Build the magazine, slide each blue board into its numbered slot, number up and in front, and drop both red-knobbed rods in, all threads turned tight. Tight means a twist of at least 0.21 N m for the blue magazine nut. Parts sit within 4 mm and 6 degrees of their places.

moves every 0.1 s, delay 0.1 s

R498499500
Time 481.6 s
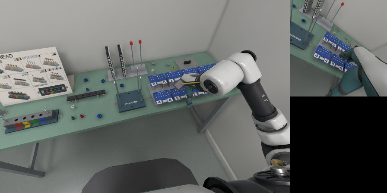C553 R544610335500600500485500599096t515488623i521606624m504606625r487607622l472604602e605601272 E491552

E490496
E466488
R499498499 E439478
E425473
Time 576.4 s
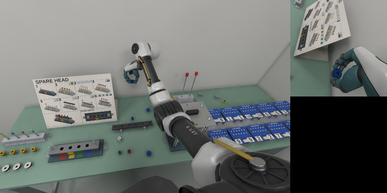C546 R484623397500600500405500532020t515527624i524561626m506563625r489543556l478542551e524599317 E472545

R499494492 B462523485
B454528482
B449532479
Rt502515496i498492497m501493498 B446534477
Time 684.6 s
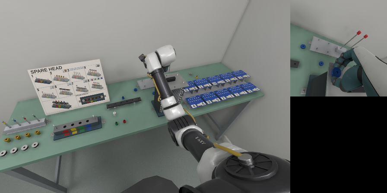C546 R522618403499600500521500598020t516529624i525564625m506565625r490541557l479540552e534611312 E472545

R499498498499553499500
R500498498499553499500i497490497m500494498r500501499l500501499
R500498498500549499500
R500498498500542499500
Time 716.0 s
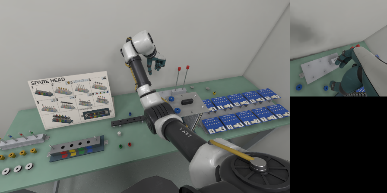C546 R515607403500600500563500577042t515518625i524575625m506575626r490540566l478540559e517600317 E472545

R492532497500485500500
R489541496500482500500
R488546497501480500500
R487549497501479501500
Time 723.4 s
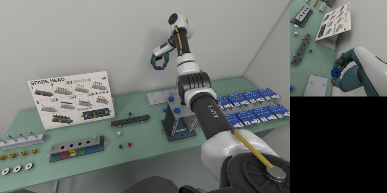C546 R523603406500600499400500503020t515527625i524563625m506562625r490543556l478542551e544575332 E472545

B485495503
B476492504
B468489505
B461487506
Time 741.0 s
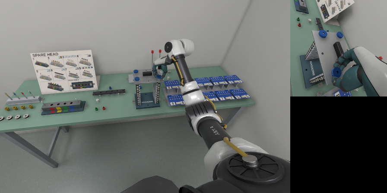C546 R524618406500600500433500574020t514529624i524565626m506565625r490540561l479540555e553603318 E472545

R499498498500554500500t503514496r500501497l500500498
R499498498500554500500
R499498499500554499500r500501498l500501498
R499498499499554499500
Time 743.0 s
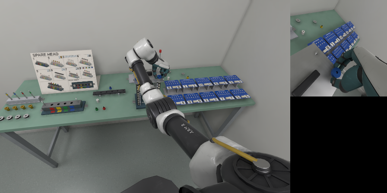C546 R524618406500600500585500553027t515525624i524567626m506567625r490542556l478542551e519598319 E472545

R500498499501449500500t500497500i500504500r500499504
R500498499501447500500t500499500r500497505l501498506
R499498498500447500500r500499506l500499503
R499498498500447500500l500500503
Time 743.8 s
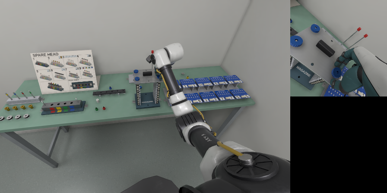C546 R524618406501600500459501591033t515523624i523571626m506571625r490540565l478540558e549607316 E472545

R499498499500448501500
R499497499500448501500
R499497499500452501500
R500497499500456500500l501499501
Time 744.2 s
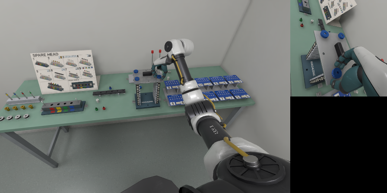C546 R524618406500600500410500544033t515523624i523570626m506571625r490540566l478540559e552596323 E472545

R500498498500461500500
R499498498500467500500
R499498498500475500500
R499497497500485500500
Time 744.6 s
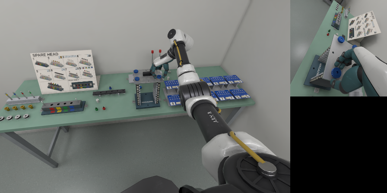C546 R524618406500600500400500499033t515523624i523570626m506571625r490540566l479539559e544579331 E472545

hold
hold
hold
hold
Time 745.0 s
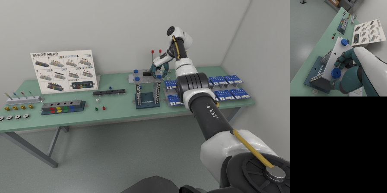C546 R524618406500600499400500493033t515523624i523570626m506571625r490540566l479539559e542576332 E472545

Rt500501500i500498500
Rt500505500i500494500m500496500
R500498497500501500500
R500498497t500505500i500494500m500496500
R500498498500502500500t499500500i500494500m500496501
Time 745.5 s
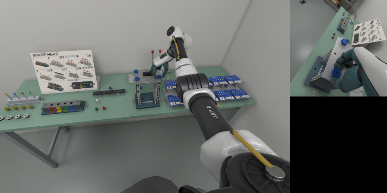C546 R524618406500600499400500494025t515527625i523566626m506567625r490540566l479539559e543576332 E472545

Rt500499500i500499500m500496501
R500498498500503500500i500499499m500495500
R500498498501511500500m500494500
R501499498501521500500t500505499i500494499m500498499
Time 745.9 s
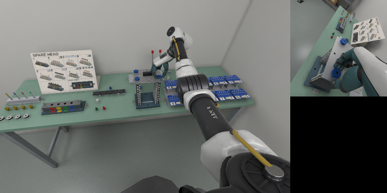C546 R524618406500600499400500501024t515525625i524565626m506563626r490540566l479539559e545580331 E472545

R501499497500530500500t501511498i499492499m500496498r500501498l500500498
R501498497500537500500t501516496i499490498m500494496r500500497
R500498497500543500500i498490497m500492496l501500497
R500498498500549500500t503514496r500500497
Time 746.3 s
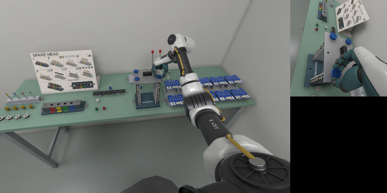C546 R524618406500600500411500546020t513528624i525563626m506564625r490540564l479539557e553596323 E472545

R500498498500552500500r500500497l501501497
R500498498500553500500t504513497r500500497
R500498498500555500500t504513497r500500497l500500498
R499498498500555500500r500500497l500500498
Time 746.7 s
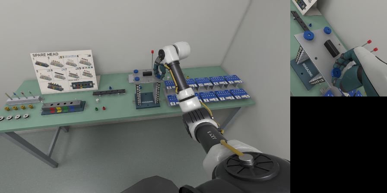C546 R524618406499600500464500593020t514528624i524563626m506564625r490540560l479540554e549607315 E472545

R499498498500554499500
R499498498500554499500
R499498498500555499500t504513496r500501498l500501498
R499498498499554499500
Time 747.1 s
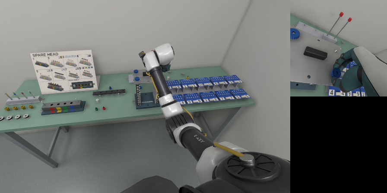C546 R524618406499600501537500593020t515528624i524563626m506563625r490540558l479540553e531608314 E472545

R499498498499553499500
R499498498499554499500i498490497r499501499l500501499
R499497498500551499500
R499497498500543499500
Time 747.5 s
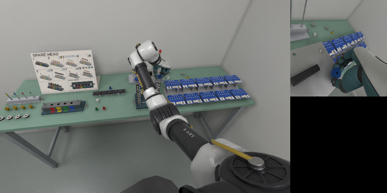C546 R524618406499600501589501546021t515527624i524563626m506563625r490541557l478541551e519597320 E472545

R499497498500530499500t503515496m500494498r500502499
R499497498499516499500
Rt503513497i499492497m500495498
Rt503510498i499493498m500496499
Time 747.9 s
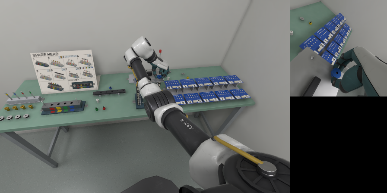C546 R524618406500600500598500520021t515527624i524563626m506563625r490543556l478542551e515588323 E472545

hold
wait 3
R498498500
hold
hold
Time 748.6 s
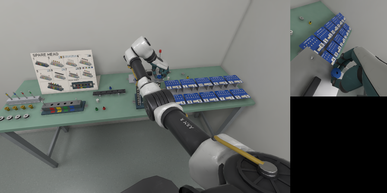C546 R524618406500600500598500520021t515527624i524563626m507563626r490543556l478542551e515588324 E472545

R499498499501496500500
R499498499501491500500t501504499i499497499m500498499
R499498499500483500500t500499500i500501500m500501500
R499498499500474500500t500497500i500503500m500503500
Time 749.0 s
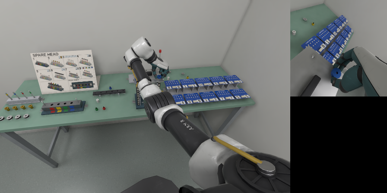C546 R524618406500600500595500531022t515527624i524564626m507564626r490543556l478542551e516592322 E472545

R499498499500463501500t500495500i500504500m500505500
R500498498500453501500t500494500i500508499m500507499r500498504l500499503
R500498498501448500500t500498500i500506499r500499504
R501498498501448500500i500503500m500503500r500498507l501498506
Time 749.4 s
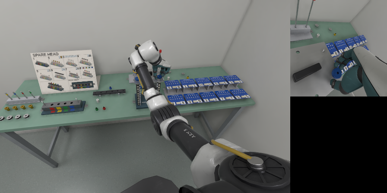C546 R524618406499600500561500579035t515521624i524571625m507571625r490542559l478541553e525605316 E472545

R500498498500448500500l500499503
R500498499500448500500m500499500r500500504
R499498499500448500500r500500502l500500502
R500498499500447500500r500500502
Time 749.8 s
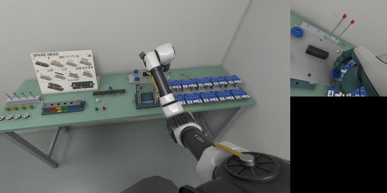C546 R524618406500600500494500600034t515522624i524571626m507571625r490541564l478540556e541609315 E472545

R500498498500447501500
R500498498500448501500r500500502l500500502
R500497499500448501500
R500498499500449501500
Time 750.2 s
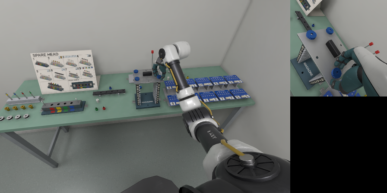C546 R523618406501600500430501571034t515522624i524571626m507571625r490541566l478539559e553602319 E472545

R500498499500452501500r500499500l501500501
R500498499500457501500
R499497499500462500500
R499497498500469500500
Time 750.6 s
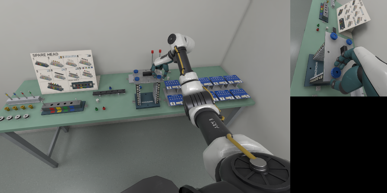C546 R524618406500600499402500518033t515522624i524571626m506570625r490540566l479539560e548587328 E472545

R499497498500475500500
R500498497500484500500
hold
hold
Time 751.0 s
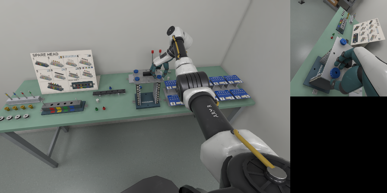C546 R524618406499600499400499494034t515522624i524571626m506571625r490540566l479539560e542574333 E472545

R500498497
hold
Rt500505500i499494500m500495500
hold
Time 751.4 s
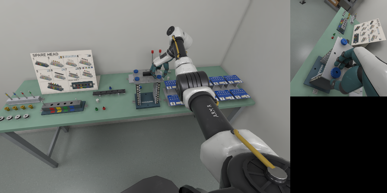C546 R524618406500600499400500494032t515523624i524570626m507570625r490540566l479539560e542575333 E472545

R499498497501501500500i500493500m500495500
Rt499504500i500493499m500495500
R500498497500501500500t500499500i500498499m500495500
R500498497500501500500t500499500m500495500
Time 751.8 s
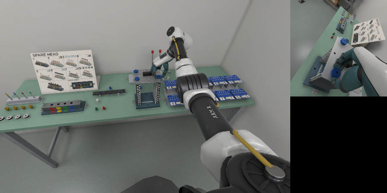C546 R524618406500600500400500495023t515526625i524565626m507564625r490540566l479539560e543576332 E472545

R500498498500505500500t500503499i499497499m500499499
R501498498500514500500t501510498i499494499m500498499r500501498l500500499
R501498498500523500500t501515497i499492499m499496498r500500497l500500497
R500498497500532500500t501513497
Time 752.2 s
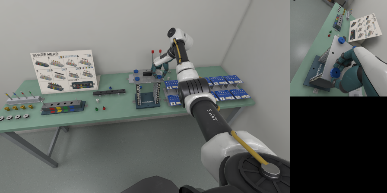C546 R524618406500600499401500512021t515527624i524564626m506563625r490540564l479539559e547585329 E472545

R500498497500538500500t502513497i499491498m500494498r500500497
R499499497500544500500t502514496i498491497m500494497r500500497l501501498
R499499498500549500500l501501498
R499499498500553500500t503513496i498491497r500500497l501501498
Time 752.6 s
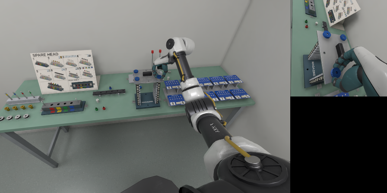C546 R524618406500600500424500565020t513528624i524564626m506563625r490540561l479540556e554600320 E472545

R499498498500553500500l500500498
R499498498500554500500
R499498498500554500500t504514497r500501497l500500498
R498498498500555499500
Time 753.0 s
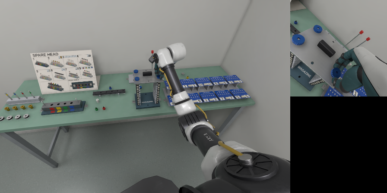C546 R524618406499600500487499599020t513528624i524564626m506563625r490540559l479540553e544609314 E472545

R498498499499554499500
R498498499499554499500r499501499l500501498
R498498499499554499500
R498498499499554499500
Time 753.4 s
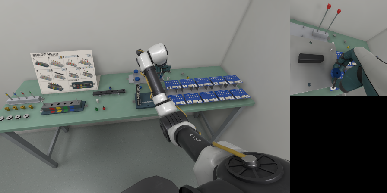C546 R524618406499600500557500582021t513527624i524563626m506563625r490541557l478541551e526606316 E472545

R498498499499554499500t505515496r500502499
R498498499500549499500
R498498499500540499500
R499497498500527499500
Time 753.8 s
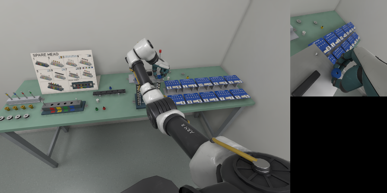C546 R524618406500600501595500530021t514527624i524563625m506563625r490543556l478542551e516592322 E472545

R499497498499514500500
hold
hold
hold
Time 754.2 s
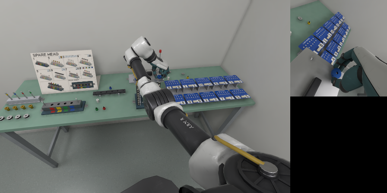C546 R524618406500600501598500518021t514527624i524563625m506563625r490543556l478542551e515587324 E472545

R498497499500495500500t502508498i499496499m500497499
R498498499500490500500t499500500i500499500m500499500
R499498499500482500500t500498500i500502500m500502500
R499498499499474500500t500496500i500504500m500504500
R499498498499463500500t500495500i500507500m500506500r500499502l500499501
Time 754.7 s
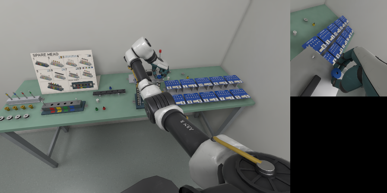C546 R524618406500600501594500534024t514525625i524565626m506565625r490543556l478542551e517594321 E472545

R499498498500454500500t501496500m500507500r500497503l500498505
R500498498501448500500t501499500m500504500r500499505l500499504
R500498498500447500500r500499503l500499503
R500498498500447500500r500501505l501499504
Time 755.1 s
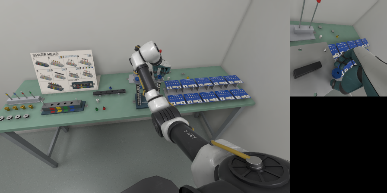C546 R524618406500600500556500583034t515522624i524571626m506571625r490541560l478540555e528607315 E472545

R500498499500447500500r500499505l501499504
R499498499500447500500r500499505l501500504
R499497499500447501500
R499497498500447501500
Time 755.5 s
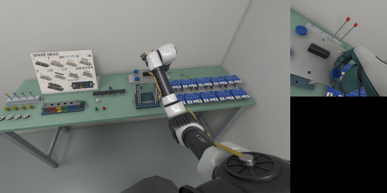C546 R524618406501600500486500599034t515522624i524571626m506571625r490540565l479539559e545608315 E472545

R500497498500447501500
R500498499500448501500
R500498499500448501500
R500497499500452501500
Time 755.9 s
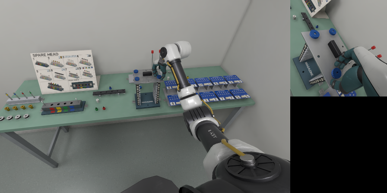C546 R523618406501600500424500565034t515522624i524571626m506571625r490540566l479539560e553599321 E472545

R500497499500456501500
R499497499500462500500
R498498498500469500500
R499497498500475500500
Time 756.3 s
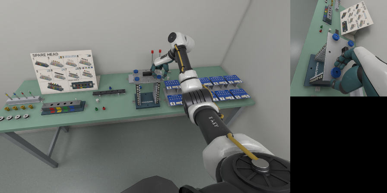C546 R523618406500600500401500513034t515522624i524571626m506571625r490540566l479539560e546584330 E472545

R500497497500484500500
hold
hold
hold
